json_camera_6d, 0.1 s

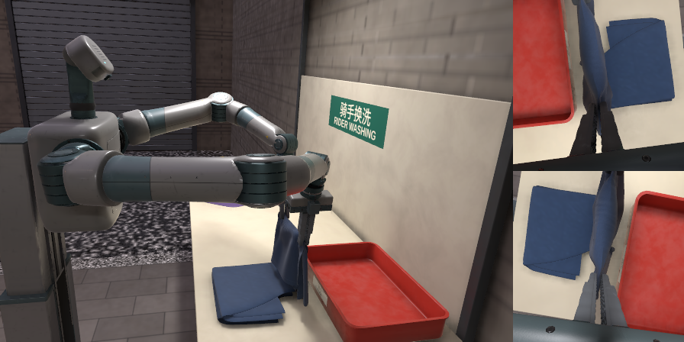R 147 217 1121, -7 90 42, 97 -3 23, 8. L 101 160 1303, 0 99 14, -97 3 -22, 8. Base. Camera 775, 4 -96 -29
{"right": {"position": [0.147, 0.217, 1.121], "rotation": [-0.221, -0.429, 0.876, 0.973, -0.033, 0.229], "gripper": 0.008}, "left": {"position": [0.101, 0.160, 1.303], "rotation": [0.226, 0.140, -0.964, -0.974, 0.033, -0.224], "gripper": 0.008}, "base": [0.000, 0.000, 0.000]}

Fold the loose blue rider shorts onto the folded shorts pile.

{"right": {"position": [0.119, 0.247, 1.124], "rotation": [-0.222, -0.434, 0.873, 0.973, -0.042, 0.226], "gripper": 0.004}, "left": {"position": [0.073, 0.190, 1.307], "rotation": [0.225, 0.139, -0.965, -0.974, 0.036, -0.222], "gripper": 0.007}, "base": [0.000, 0.000, 0.000]}
